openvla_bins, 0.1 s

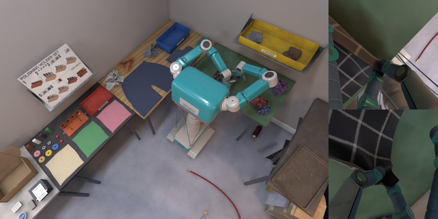R 720 -333 1743, 29 15 95, 76 -64 -13, 0, tips 0 -6 124, 75 0 122, 0 6 124, -76 0 122. L 575 -176 1680, 28 57 77, 71 42 -57, 0, tips 0 2 125, 83 0 119, 0 -6 128, -75 0 122. Base. Camera 2350, -8 -45 -89

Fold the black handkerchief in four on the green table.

134 133 127 126 127 128 0 128 128 128 128 128 128 128 128 128 128 128 128 133 133 127 126 129 128 0 128 128 128 128 128 128 128 128 128 128 128 128 128 128 128
